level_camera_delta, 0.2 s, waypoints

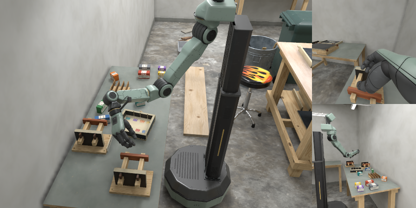R -127 1001 953, 58 79 -21, -18 -12 -98, 42, tips 19 26 149, 31 86 150, 8 87 149, -13 49 80. Base. Camera 1237, 0 62 78, 100 0 0

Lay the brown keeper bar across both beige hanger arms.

done
